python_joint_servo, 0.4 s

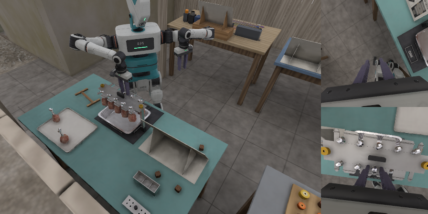R joints 122 35 -115 100 -65 81 106, 457 -166 249, 0 0 -100, -76 -65 0, 39. L joints 109 65 -82 123 -68 107 -99, 341 269 300, 0 0 -100, 33 -94 0, 38. Torso joints 389. Base. Camera 1490 -151 1091, -70 15 -70, 22 97 -1
right.servo_j([2.131, 0.614, -2.011, 1.742, -1.142, 1.412, 1.858])
right.gripper.move(0.039)
left.servo_j([1.911, 1.126, -1.428, 2.143, -1.190, 1.862, -1.720])
left.gripper.move(0.038)
torso.move(0.389)
base.move(0.000, 0.000, 0.000)

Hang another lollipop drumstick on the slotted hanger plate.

right.servo_j([2.176, 0.625, -1.979, 1.703, -1.100, 1.487, 1.822])
left.servo_j([1.911, 1.125, -1.428, 2.143, -1.189, 1.862, -1.719])
